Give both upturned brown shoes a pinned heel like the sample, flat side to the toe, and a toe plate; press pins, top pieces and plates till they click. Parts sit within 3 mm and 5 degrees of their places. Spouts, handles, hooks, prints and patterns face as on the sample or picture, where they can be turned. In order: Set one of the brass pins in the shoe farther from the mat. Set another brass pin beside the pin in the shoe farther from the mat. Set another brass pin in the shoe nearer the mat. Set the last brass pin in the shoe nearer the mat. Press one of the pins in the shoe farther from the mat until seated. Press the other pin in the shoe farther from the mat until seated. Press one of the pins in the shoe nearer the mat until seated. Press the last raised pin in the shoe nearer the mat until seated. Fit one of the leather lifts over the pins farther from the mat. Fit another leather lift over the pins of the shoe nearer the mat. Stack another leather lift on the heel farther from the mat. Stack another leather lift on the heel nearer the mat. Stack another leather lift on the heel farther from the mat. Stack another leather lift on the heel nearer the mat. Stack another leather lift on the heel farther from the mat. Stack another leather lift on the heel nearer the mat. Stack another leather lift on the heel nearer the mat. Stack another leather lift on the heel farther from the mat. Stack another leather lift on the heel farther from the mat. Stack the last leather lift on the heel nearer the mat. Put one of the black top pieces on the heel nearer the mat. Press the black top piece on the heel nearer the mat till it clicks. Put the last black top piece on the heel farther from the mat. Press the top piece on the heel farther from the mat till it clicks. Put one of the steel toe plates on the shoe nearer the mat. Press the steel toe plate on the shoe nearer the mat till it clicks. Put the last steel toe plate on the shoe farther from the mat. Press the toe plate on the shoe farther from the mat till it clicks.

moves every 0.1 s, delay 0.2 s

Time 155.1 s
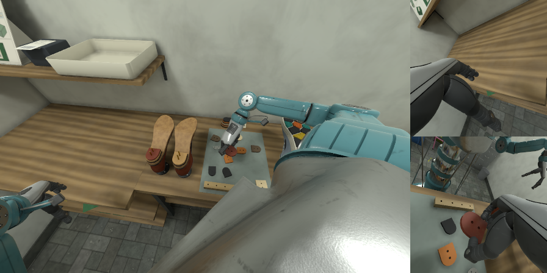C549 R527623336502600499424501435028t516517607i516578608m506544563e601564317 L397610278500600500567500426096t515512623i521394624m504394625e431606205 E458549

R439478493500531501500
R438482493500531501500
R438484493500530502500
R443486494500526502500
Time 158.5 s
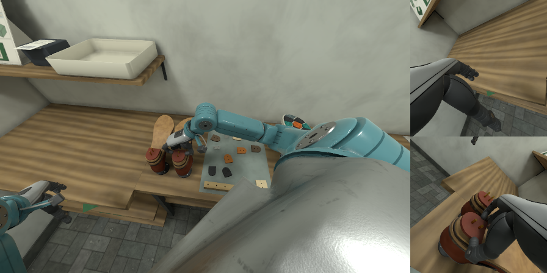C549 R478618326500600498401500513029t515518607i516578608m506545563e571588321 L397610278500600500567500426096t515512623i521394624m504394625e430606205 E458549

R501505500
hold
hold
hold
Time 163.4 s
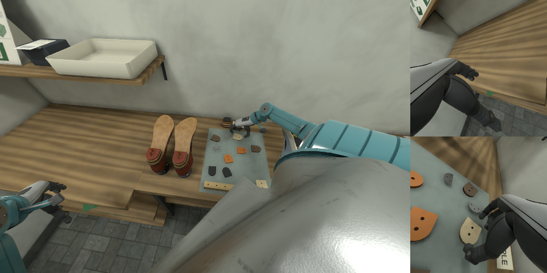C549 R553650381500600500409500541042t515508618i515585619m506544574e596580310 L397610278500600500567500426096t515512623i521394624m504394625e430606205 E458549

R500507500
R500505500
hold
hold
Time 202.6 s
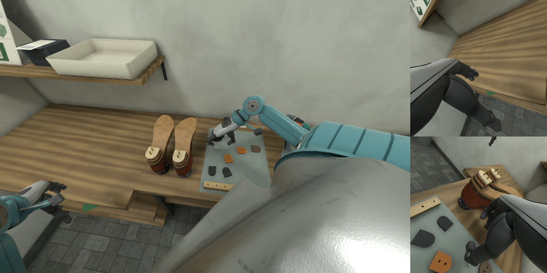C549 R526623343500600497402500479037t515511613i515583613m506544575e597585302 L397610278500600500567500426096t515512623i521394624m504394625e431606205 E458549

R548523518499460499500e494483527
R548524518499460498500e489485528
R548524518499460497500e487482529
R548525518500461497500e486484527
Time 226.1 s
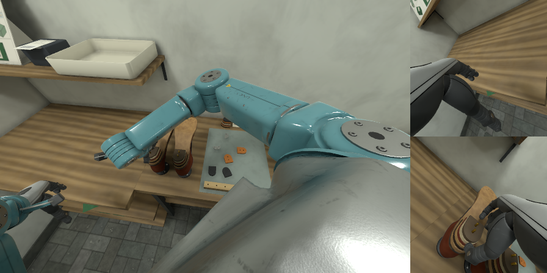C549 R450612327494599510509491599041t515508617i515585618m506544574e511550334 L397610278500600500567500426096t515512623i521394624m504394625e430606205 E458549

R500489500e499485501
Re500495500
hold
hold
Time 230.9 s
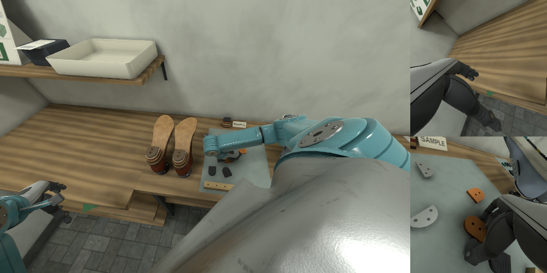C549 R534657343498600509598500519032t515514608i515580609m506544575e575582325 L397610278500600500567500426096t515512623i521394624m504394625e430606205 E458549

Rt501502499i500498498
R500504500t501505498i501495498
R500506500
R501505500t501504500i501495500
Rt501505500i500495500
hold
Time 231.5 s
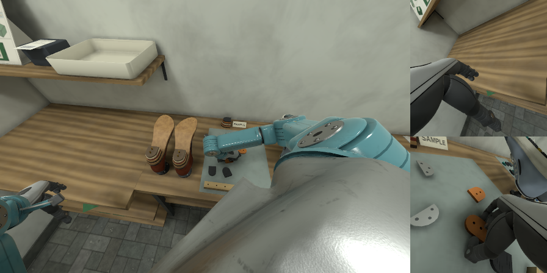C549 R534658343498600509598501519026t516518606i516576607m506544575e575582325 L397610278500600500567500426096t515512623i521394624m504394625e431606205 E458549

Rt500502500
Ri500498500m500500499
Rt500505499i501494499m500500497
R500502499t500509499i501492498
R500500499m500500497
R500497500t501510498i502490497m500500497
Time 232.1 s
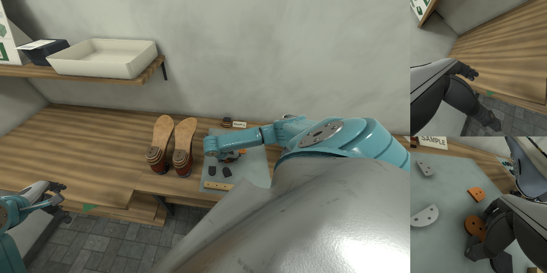C549 R534658343498600509598500519023t516520606i517572607m506544574e575582325 L397610278500600500567500426096t515512623i521394624m504394625e431606205 E458549

R500495500m500500497
R500492500m500500497
R500489500
R500487500i501490497m500500497
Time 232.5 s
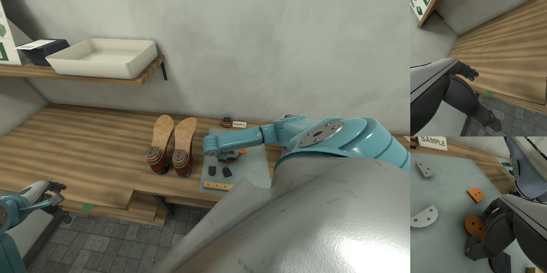C549 R534657343498600508598500519022t516521607i517572607m506544570e575582325 L397610278500600500567500426096t515512623i521394624m504394625e430606205 E458549

R500486500
R500490500m500500497
hold
Rm500501497
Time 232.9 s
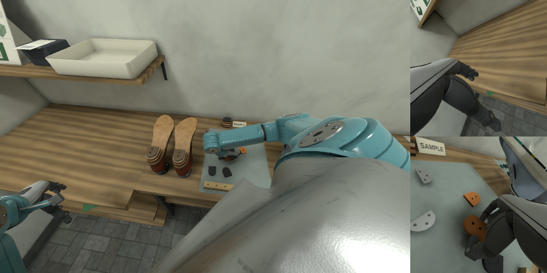C549 R534651343498600508598500519022t517521607i517572607m506544566e576579326 L397610278500600500567500426096t515512623i521394624m504394625e430606205 E458549

hold
R500499500
R500490500500498500500
R500477500500494500500
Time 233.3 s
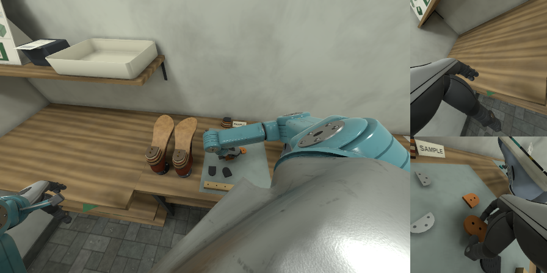C549 R534650342498600508598500519022t517521607i517572607m506545563e576579326 L397610278500600500567500426096t515512623i521394624m504394625e430606205 E458549

R501470500500486500500
R500469500500478500500
R498467502500470500500e516471507
R494466504500464500500
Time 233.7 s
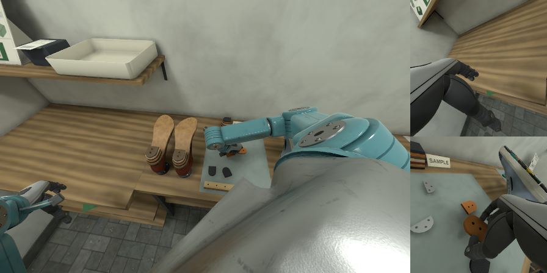C549 R535640343497600508594500533022t517521607i517572607m506545563e579575328 L397610278500600500567500426096t515512623i521394624m504394625e430606205 E458549

R488467506500461500500
R482469508500461500500
R477473510499461500500
R473476511499461500500
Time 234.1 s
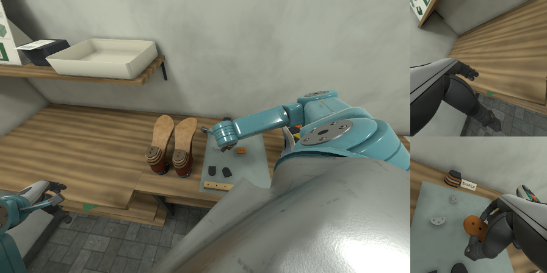C549 R531626344493600505564500577022t517521607i517572607m506545563e587563330 L397610278500600500567500426096t515512623i521394624m504394625e430606205 E458549

R471479513500460501500
R470481513500460501500
R470482514500461501500
R469483514499461501500
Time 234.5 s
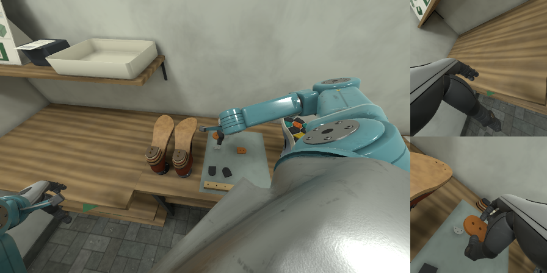C549 R519616349491600500509501600022t517521607i517572607m506545563e592553329 L397610278500600500567500426096t515512623i521394624m504394625e431606205 E458549

R468484514499460500500
R468484513500460500500
R466485511500461501500
R465487509499461501500
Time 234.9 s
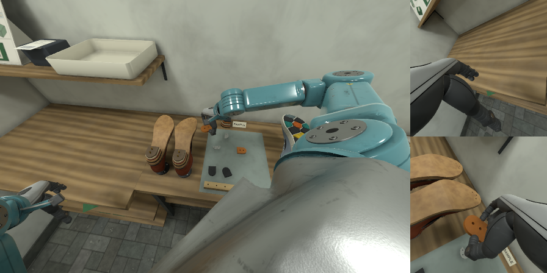C549 R505609355493600494452502588022t517521607i517572607m506545563e593548329 L397610278500600500567500426096t515512623i521394624m504394625e430606205 E458549

R464489505499461501500e475509514
R464491501500462501500
R466494496501467500500
R468497492501473500500
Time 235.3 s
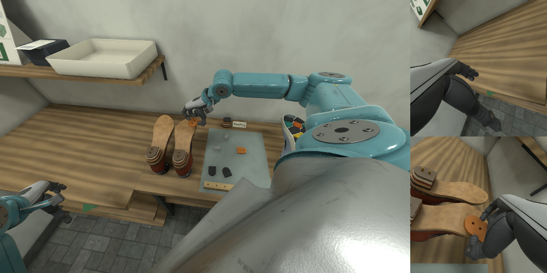C549 R488603358497599490409501541022t517521607i517572607m506545563e582552335 L397610278500600500567500426096t515512623i521394624m504394625e430606205 E458549

R462500485500483500500
R455504477500492500500
R450509470500497500500
R449511466
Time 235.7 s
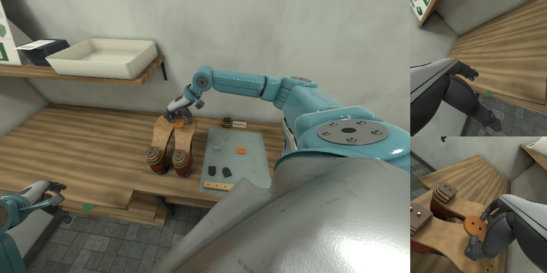C549 R471603351500599490401502514022t517521607i517572607m506545563e566558340 L397610278500600500567500426096t515512623i521394624m504394625e430606205 E458549

R454511467e458512500
R460511471e463509498
R468509477
R476508483
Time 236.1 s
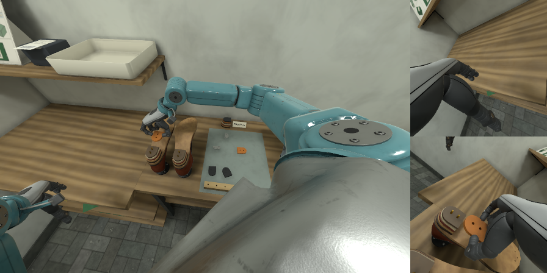C549 R454607339501599490401502513022t517521607i517572607m506545563e551563341 L397610278500600500567500426096t515512623i521394624m504394625e431606205 E458549

R487505490
hold
hold
hold
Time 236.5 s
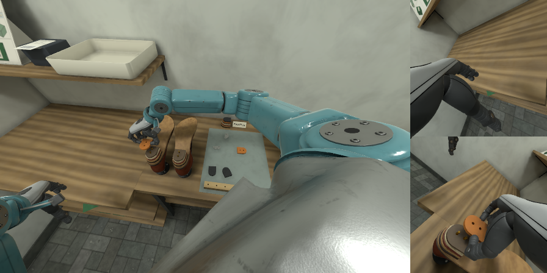C549 R445610333500599490401502514022t517521607i517572607m506545563e541566339 L397610278500600500567500426096t515512623i521394624m504394625e431606205 E458549

hold
R506502496500499500500
R511504492
R511505492500499501500
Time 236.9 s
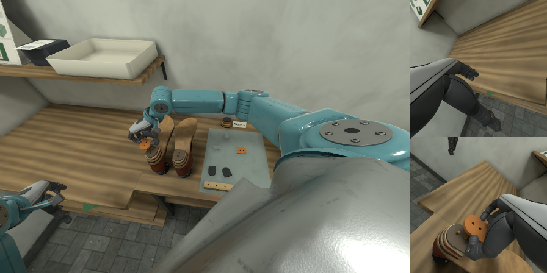C549 R446610332500600490401502513022t517521607i517572607m506545563e542566339 L397610278500600500567500426096t515512623i521394624m504394625e431606205 E458549

R508506493
R504504497500499500500
hold
R500500500
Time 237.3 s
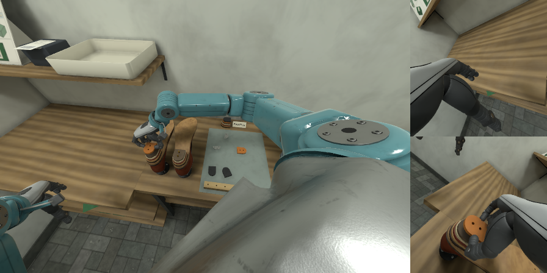C549 R449612329499600490401501512022t517521607i517572607m506545563e546568339 L397610278500600500567500426096t515512623i521394624m504394625e430606205 E458549

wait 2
R500502500
R500503500
R500504500
R500504500500501500500
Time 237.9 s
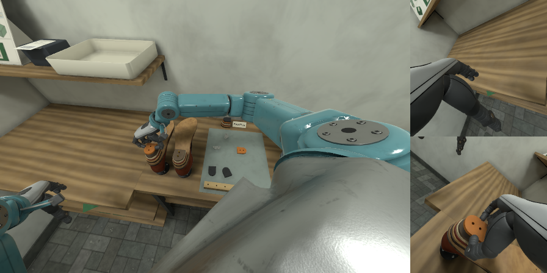C549 R449613329500600490401501511022t517521607i517572607m506545563e546568339 L397610278500600500567500426096t515512623i521394624m504394625e430606205 E458549

R501504499
R500504499
R500504500500501500500
R500503500
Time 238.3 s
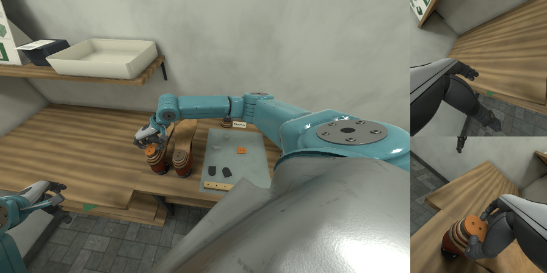C549 R449614329500600490401501512022t517521607i517572607m506545563e546569339 L397610278500600500567500426096t515512623i521394624m504394625e431606205 E458549

hold
R500501500
hold
hold
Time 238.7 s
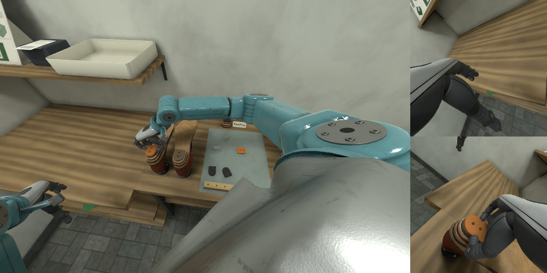C549 R449615329500600490401501513022t517521607i517572607m506545563e546569338 L397610278500600500567500426096t515512623i521394624m504394625e430606205 E458549

Rt500508498i501493498
Rt500503499i500497499
Rt500499500i500501500
Rt500498500
Rt500497500i500502500
Rt499497500i500502500
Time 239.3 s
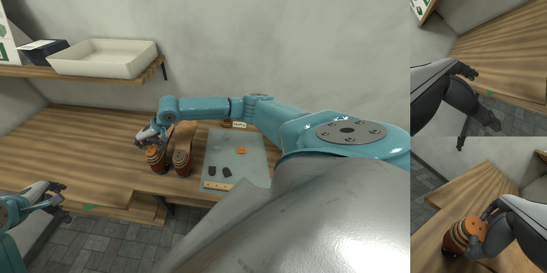C549 R449616329500600490401501513023t517520607i517572608m506545563e546569338 L397610278500600500567500426096t515512623i521394624m504394625e430606205 E458549

Rt499494502i499506501m500500502
Rt499496502i499506502m500499506
Ri499504502
Rm500500506
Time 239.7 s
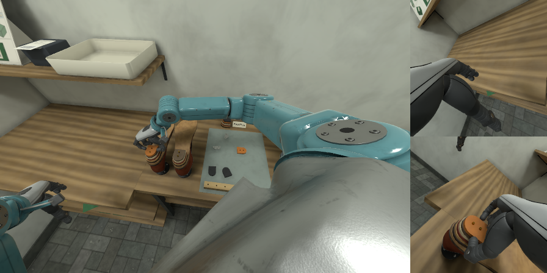C549 R449616329500600490401501513029t516516607i517576608m506545563e546569338 L397610278500600500567500426096t515512623i521394624m504394625e430606205 E458549

Rm500500506
R500497500
R501493500m500500503
R503485501
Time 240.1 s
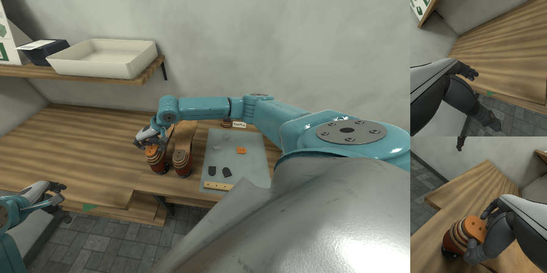C549 R449616329500600490401501513033t516514609i516580610m506544571e546569338 L397610278500600500567500426096t515512623i521394624m504394625e430606205 E458549

R509479502m500500501
R526483507501496500500
R543492512501490500500
R553497515501483500500
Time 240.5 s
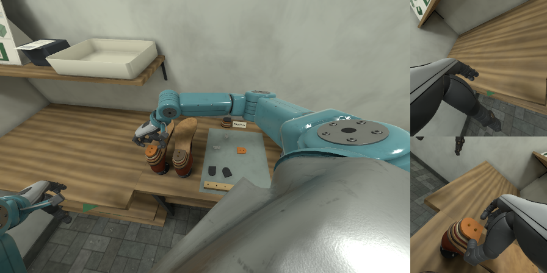C549 R451610330499600490401501513033t516514609i516580610m506544574e548567339 L397610278500600500567500426096t515512623i521394624m504394625e431606205 E458549

R556499515501477499500
R557501515501474500500
R558503516501473500500
R559507516501473500500
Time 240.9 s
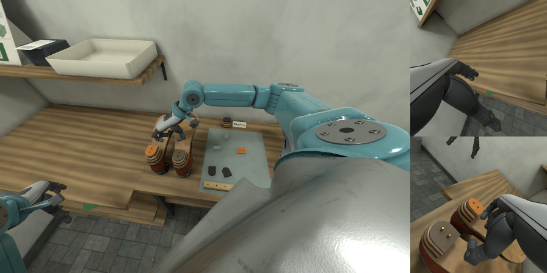C549 R475607336502600493401501485033t516514609i516580610m506544574e572559338 L397610278500600500567500426096t515512623i521394624m504394625e430606205 E458549

R558512515501473500500
R556518515501473500500
R554523515500472500500
R552529514500472500500
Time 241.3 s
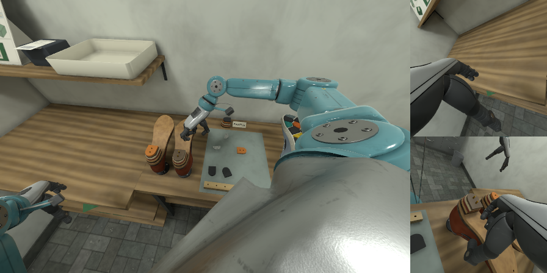C549 R501611343503600497415501448033t516514609i516580610m506544574e584554334 L397610278500600500567500426096t515512623i521394624m504394625e430606205 E458549

R551534514501473501500
R549536513501473501500
R548536513501473501500e496507501
R547537513501473500500e494508501
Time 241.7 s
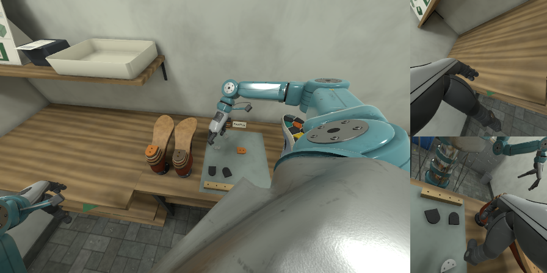C549 R523624349502600499442500418033t516514609i516580610m506544574e587556332 L397610278500600500567500426096t515512623i521394624m504394625e431606205 E458549

R546536512501474500500
R542534511500478500500
R535531509500484501500
R526527507501490500500
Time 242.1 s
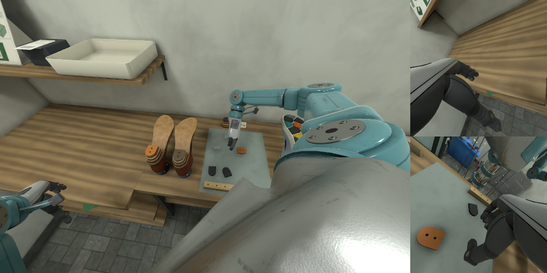C549 R541637354501600500474500404033t516514609i516580610m506544574e585558332 L397610278500600500567500426096t515512623i521394624m504394625e431606205 E458549

R517521505
R508512502
hold
R500500500500499500500
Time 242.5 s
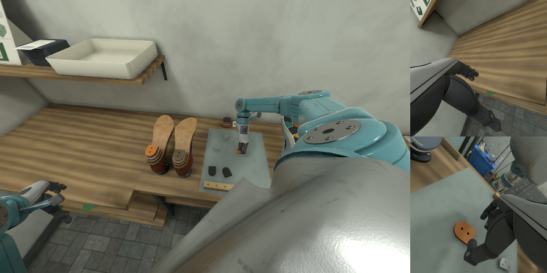C549 R553649357500600500489500401033t516514609i516580610m506544574e582564332 L397610278500600500567500426096t515512623i521394624m504394625e430606205 E458549

hold
hold
R500504501
R500507501
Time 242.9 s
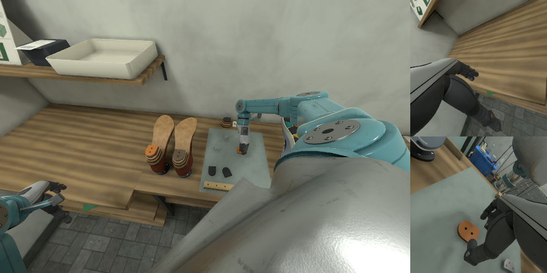C549 R553650357500600500491500400033t516514609i516580610m506544574e582564332 L397610278500600500567500426096t515512623i521394624m504394625e431606205 E458549

R499510500
R499511500
R500511500
R500510500
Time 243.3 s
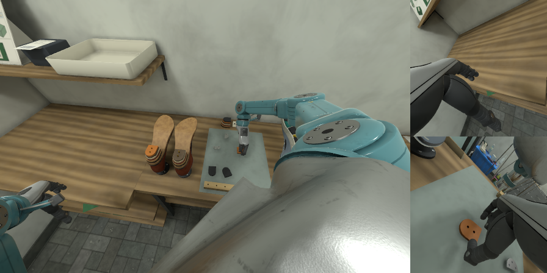C549 R553652357500600500490500400033t516514609i516580610m506544574e580566332 L397610278500600500567500426096t515512623i521394624m504394625e430606205 E458549

R500508500
R500505500
R500503500
hold
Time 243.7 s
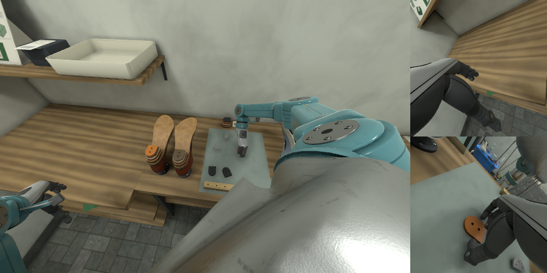C549 R553657357500600500490500400033t516514609i516580610m506544574e578569332 L397610278500600500567500426096t515512623i521394624m504394625e430606205 E458549

hold
R501504500t501505498i501495498
R501506500
R500506500t501505498
Rt501505499i501495500
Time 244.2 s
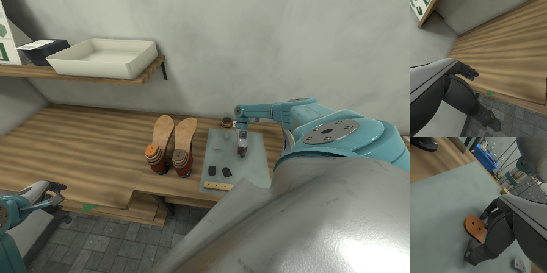C549 R553657357500600500490500400030t516516607i516577608m506544574e577570332 L397610278500600500567500426096t515512623i521394624m504394625e431606205 E458549

R500504499500500500500t500505500
Ri500496501
Rt500500501i500499500
Rt500503499i500496499m500500498
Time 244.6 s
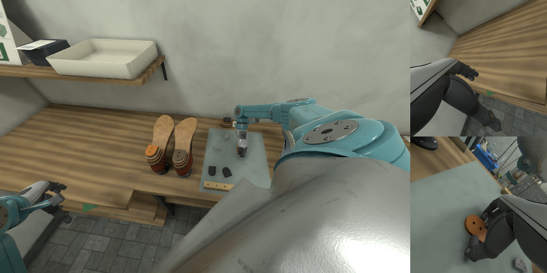C549 R553658357500600500490500400024t516520606i517573607m506544574e577570332 L397610278500600500567500426096t515512623i521394624m504394625e431606205 E458549

R501501500t501507498i501493498m500500497
R501499500t501508498i501492498m500500497
R500496500t501509498i501491498m500500497
R500493500m500500497
R500490500t501510498m500500497
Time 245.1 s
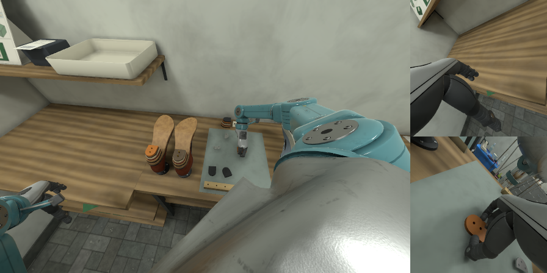C549 R553658357500600500490500400022t516521606i517572607m506544571e578569332 L397610278500600500567500426096t515512623i521394624m504394625e430606205 E458549

R500489500m500500497
R500487500
R500487500m500500497
R500492500
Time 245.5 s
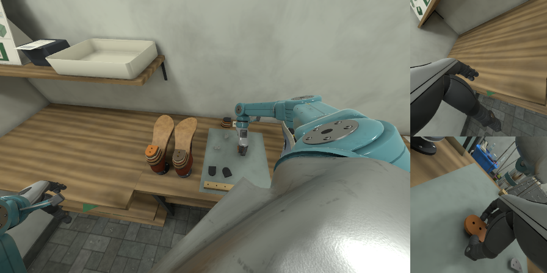C549 R553654357500600500490500400022t517521607i517572607m506544568e580567332 L397610278500600500567500426096t515512623i521394624m504394625e430606205 E458549

R500497500i501491497m500500497
hold
hold
R491492495500502500500m500501499
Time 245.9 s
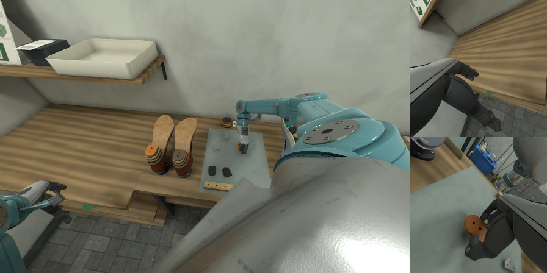C549 R553650357500600500490500400022t517521607i517572607m506544564e582565332 L397610278500600500567500426096t515512623i521394624m504394625e430606205 E458549

R481483490500505500500
R473478485500511500500
R467477481500519500500e513483499
R461474478500526500500
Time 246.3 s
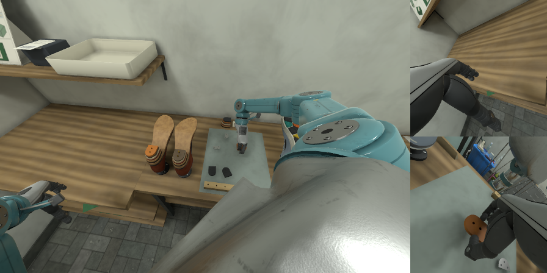C549 R549647355500600500487500401022t517521607i517572607m506545563e583563331 L397610278500600500567500426096t515512623i521394624m504394625e430606205 E458549

R456470475500531500500
R454468474499534500500
R454468473499535501500
R454469474499534501500
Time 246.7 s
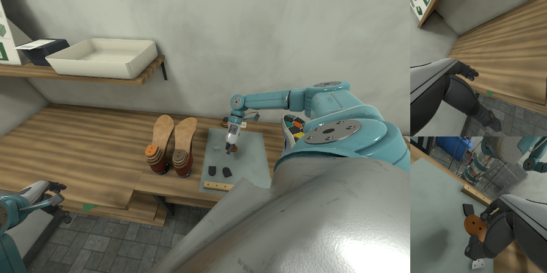C549 R533635346501600501453502412022t517521607i517572607m506545563e590555330 L397610278500600500567500426096t515512623i521394624m504394625e430606205 E458549

R453469475499534501500
R454471477500532501500
R455473480500531501500
R453475484499530501500
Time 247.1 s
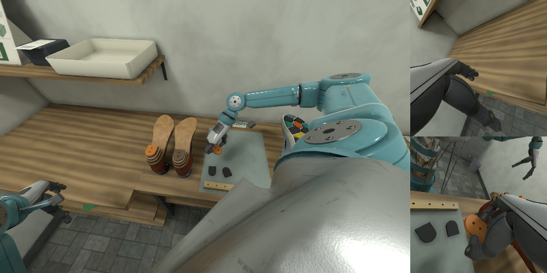C549 R513622335502600500416501446022t517521607i517572607m506545563e594549329 L397610278500600500567500426096t515512623i521394624m504394625e430606205 E458549

R450477488499530500500
R451481494499528501500
R455486500500524501500e462520514
R463492502500516501500
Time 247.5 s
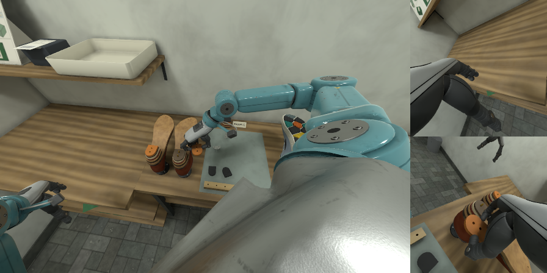C549 R493611327502600499401502487022t517521607i517572607m506545563e587554332 L397610278500600500567500426096t515512623i521394624m504394625e430606205 E458549

R472496502500508500500
R483499502500503500500
R493500501
hold
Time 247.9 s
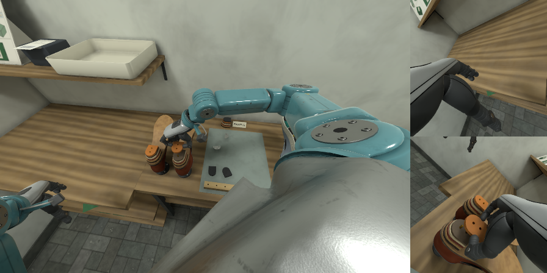C549 R476607327501600499401501512022t517521607i517572607m506545563e572562337 L397610278500600500567500426096t515512623i521394624m504394625e431606205 E458549

hold
R501501499
R504506496500499500500
R508510493500498500500
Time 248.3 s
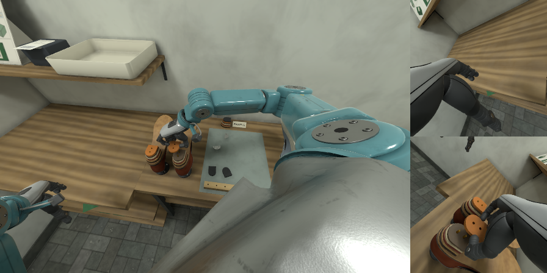C549 R475607328501600499401501513022t517521607i517572607m506545563e570562338 L397610278500600500567500426096t515512623i521394624m504394625e430606205 E458549

R508512494500498500500
R505511497
R502507498500499500500
hold
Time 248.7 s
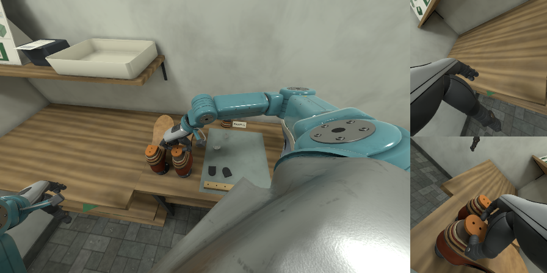C549 R477612325501600499401501511022t517521607i517572607m506545563e573563336 L397610278500600500567500426096t515512623i521394624m504394625e430606205 E458549

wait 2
R500501500
R500503501
R501504500
R501503500
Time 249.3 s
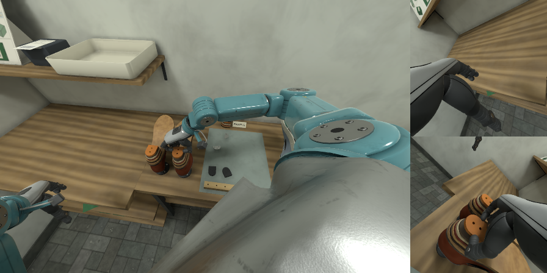C549 R478612325500600499400501510022t517521607i517572607m506545563e573564336 L397610278500600500567500426096t515512623i521394624m504394625e430606205 E458549

R500503500t500510497
R500504500500501500500
R500504500500502500500
R500504500500502500500
